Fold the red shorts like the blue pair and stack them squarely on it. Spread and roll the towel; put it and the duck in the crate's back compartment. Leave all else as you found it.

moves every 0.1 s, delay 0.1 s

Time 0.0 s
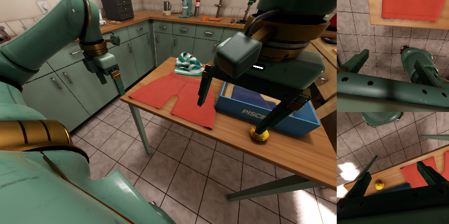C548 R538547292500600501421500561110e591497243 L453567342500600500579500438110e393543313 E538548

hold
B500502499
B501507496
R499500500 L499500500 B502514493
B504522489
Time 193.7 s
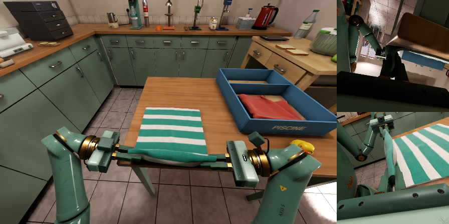C546 R531591286406533512516508598010e563618227 L484589291595531495502509600010e443618236 E503546

R501487502494503506500e501500506 L499487503493497496500
R501487502493503505500e503500506 L500487503492497496500
R501487502493502505500 L499487503492498496500
R501487502493502506500 L499487503493498496500
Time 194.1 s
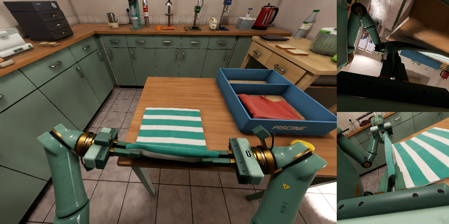C546 R531585288405527513518518597010e564618229 L484584292597525496499520598010e442618239 E503546

R501488503493503506500 L499487503492497496500
R501488503490503506500 L499488503489496496500
R501488502486504507500 L499488503485496496500
R502488503484504507500 L499488504483497496500
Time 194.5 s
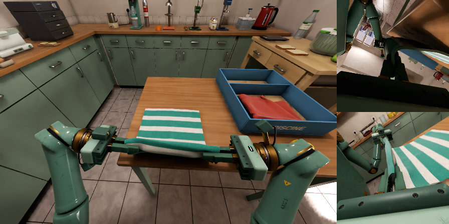C546 R531580289403520514520534592009e565618231 L484579293598520497496535594010e441617241 E503546

R502488503484504507500 L499487504483497495500e498499506
R502488504484503507500 L499487505483496495500e500499505
R502488504484503508500e502499505 L498488505482496495500e498499504
R502488504483503507500e502499505 L498489505482497496500
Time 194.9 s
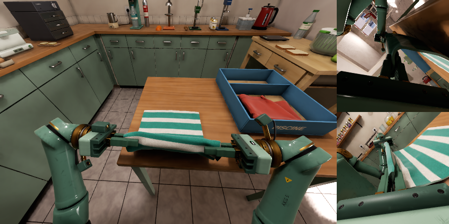C546 R531575291402514514520556581009e567618233 L485574295599513497495557582010e439617244 E503546

R502488504483503507500e503499505 L498488505483498496500
R503488504483502508500 L498488505483498495500
R503489505484502508500 L498488506482498495500
R503489505484502507500 L498489506482498495500
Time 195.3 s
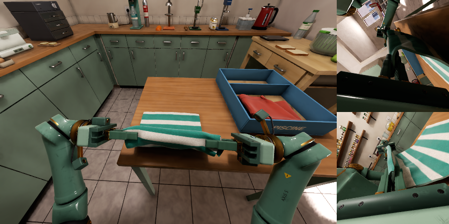C546 R531571293401507515515575564009e568617236 L485569297600507497497576565010e438616246 E503546

R503489505483502507500 L497489506482498495500
R503489505483502508500 L497489506483498495500
R503490505482501508500 L497489506481499496500e496499505
R503494503476501507500e508500501 L497493504475499497500
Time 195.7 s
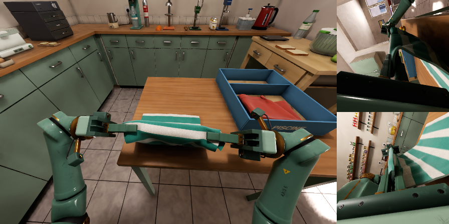C546 R531566295401501515508589544009e571617238 L485565300600500498501590544010e436615248 E503546

R503498501469501506500e513500497 L497497502468499499500
R503499500465501506500 L497499500464500500500
R503499499464500506500 L497499500463500500500
R503500500464500506500e519498493 L498500500464500500500
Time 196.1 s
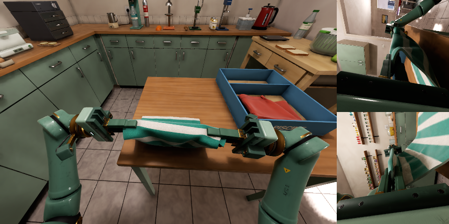C546 R531565295401500515500600498009e577617236 L485564300600499498501600497009e428614248 E503546

R503500500464501506500 L498500500464500500500
R503500499464501506500 L497500500464500501500e480495496
R502500499464500506500e519497494 L497500500463500501500
R502500499463500506500 L498500500463500500500
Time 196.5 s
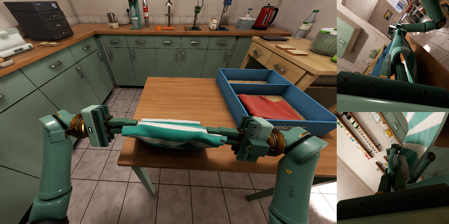C546 R531566296401500516492586450009e584616234 L485564301600499498500585448009e420612246 E503546

R502500499463500506500e520496495 L498500499463500500500
R502500499464500506500 L498499499464500500500
R502500500464500505500 L498500499464501501500
R502500500464500505500e519493496 L498500500463501501500
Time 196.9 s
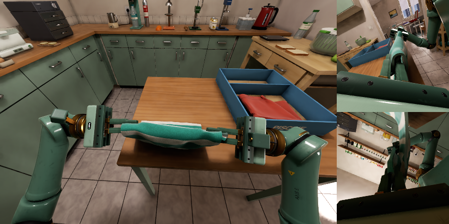C546 R532565295401500516486549414009e593613233 L485564300600499498499548412009e411609245 E503546

R502500499464500506500 L499500499463501500500
R502500499464500506500 L498499499463500500500e482489498
R502501499463500506500 L498499499463501500500
R501500499463500506500e519491497 L499500500463501501500
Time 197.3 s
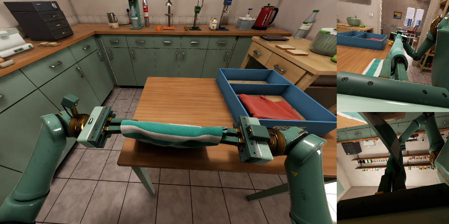C546 R532566296401500516484498401009e600610231 L484564300600499498498497400009e404604245 E503546

R501500499464500506500 L499500500464501501500
R501500500464500506500 L499500499464501500500
R502500499464499506500 L499499499463501500500
R501500499464499506500e518489499 L499500499463501501500
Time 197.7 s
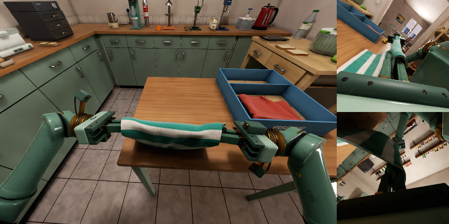C546 R532566295401500516486449415009e608606231 L484564301600499498498448415009e395598246 E503546

R501500499464500506500 L499500499463501501500
R501500500464500506500 L499500499464501500500
R501499499466500505500 L500499499466501500500
R501500499478500503500 L500499499478500501500
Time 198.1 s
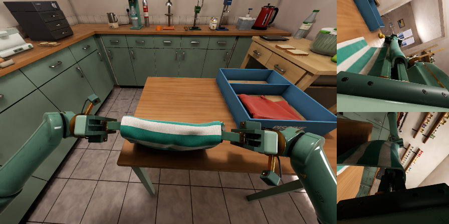C546 R532566295401500516492413451009e616600230 L484564300600499498498413451009e388591247 E503546

L499500499491500500500
L499500499
L499500500499500500500
R501499500
